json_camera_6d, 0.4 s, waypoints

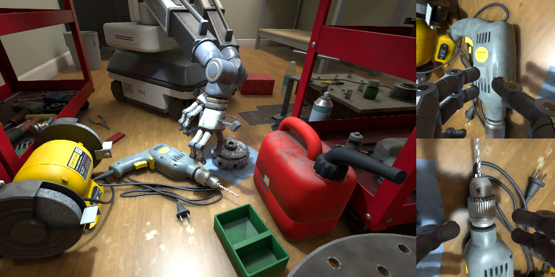R -2 61 625, -16 96 22, -57 10 -81, 53, tips 0 -36 133, 12 35 134, -12 35 134. L -68 -28 702, -64 77 1, 44 36 83, 13, tips 0 15 145, 12 -14 146, -12 -14 146. Camera 467, 3 -85 -52
{"right": {"position": [-0.002, 0.061, 0.625], "rotation": [0.804, 0.256, -0.537, -0.574, 0.095, -0.813], "gripper": 0.053, "thumb": [0.000, -0.036, 0.133], "index": [0.012, 0.035, 0.134], "middle": [-0.012, 0.035, 0.134]}, "left": {"position": [-0.068, -0.028, 0.702], "rotation": [-0.631, -0.534, 0.563, 0.436, 0.357, 0.826], "gripper": 0.013, "thumb": [0.000, 0.015, 0.145], "index": [0.012, -0.014, 0.146], "middle": [-0.012, -0.014, 0.146]}}

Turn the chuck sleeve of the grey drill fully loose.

{"right": {"position": [-0.008, 0.109, 0.639], "rotation": [0.805, 0.256, -0.534, -0.571, 0.094, -0.815], "gripper": 0.053, "thumb": [0.000, -0.036, 0.134], "index": [0.012, 0.034, 0.134], "middle": [-0.012, 0.034, 0.134]}, "left": {"position": [-0.094, 0.013, 0.719], "rotation": [-0.637, -0.572, 0.516, 0.421, 0.302, 0.855], "gripper": 0.012, "thumb": [0.000, 0.015, 0.145], "index": [0.012, -0.015, 0.147], "middle": [-0.012, -0.015, 0.147]}}
